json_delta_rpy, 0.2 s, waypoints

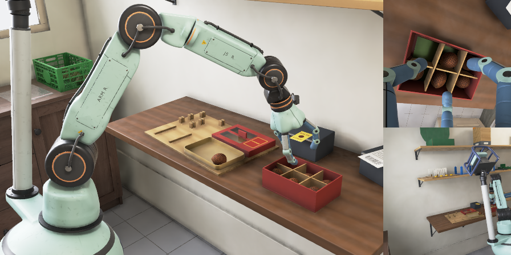R 481 -322 121, 30 -18 -94, -21 -97 12, 69, tips 0 -42 146, 36 21 146, -37 21 146. Base. Camera -412 -925 675, 59 70 -41, 75 -66 -5

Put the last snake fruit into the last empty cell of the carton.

{"arm": {"position": {"x": -13.9, "y": 51.3, "z": 0.1}, "rotation": {"roll": -2.7, "pitch": -4.3, "yaw": 3.3}, "grip": 0.49, "thumb": {"thumb_x": 0.0, "thumb_y": -0.1, "thumb_z": -0.2}, "index": {"index_x": 0.4, "index_y": 0.0, "index_z": -0.1}, "middle": {"middle_x": -0.3, "middle_y": 0.3, "middle_z": 0.9}}, "base": {"forward": 0.0, "left": 0.1, "turn_left": 0.0}}
